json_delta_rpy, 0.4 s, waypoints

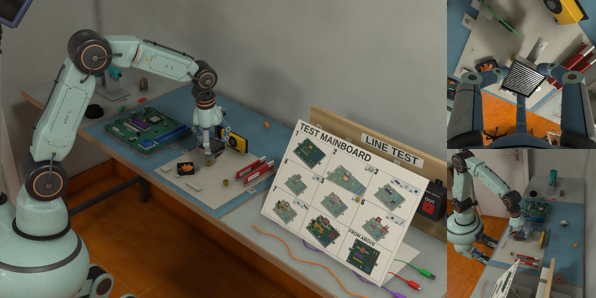R 469 -154 93, 9 -3 -100, 14 -99 5, 57, tips 0 -32 146, 34 18 146, -35 19 146. Base. Camera -659 -1385 1148, 58 61 -54, 72 -69 0

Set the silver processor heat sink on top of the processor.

{"arm": {"position": {"x": 11.6, "y": 92.0, "z": 22.8}, "rotation": {"roll": -10.8, "pitch": -18.2, "yaw": 22.0}, "grip": 0.30, "thumb": {"thumb_x": 0.0, "thumb_y": 7.9, "thumb_z": -2.4}, "index": {"index_x": -13.8, "index_y": -6.6, "index_z": -3.5}, "middle": {"middle_x": 13.6, "middle_y": -5.7, "middle_z": -3.7}}, "base": {"forward": 0.1, "left": 0.0, "turn_left": 0.0}}
